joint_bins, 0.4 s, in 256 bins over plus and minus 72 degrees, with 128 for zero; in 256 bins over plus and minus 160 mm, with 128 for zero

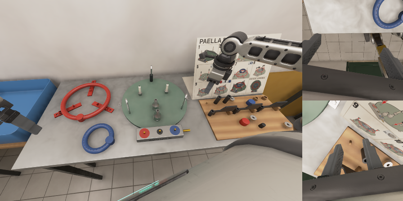R joints 42 84 -51 107 83 -83 -12, 364 -428 953, 0 0 -100, 56 -83 0, 37. L joints 73 62 -60 121 91 -107 28, 366 254 1066, 0 0 -100, -50 -87 0, 110. Torso joints 474. Base. Head -22 52. Camera 110 -28 1340, 58 -23 -78, -37 -93 0

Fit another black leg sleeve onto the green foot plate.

118 146 121 126 137 149 113 86 128 128 128 128 128 128 128 255 128 128 128 128 128 128
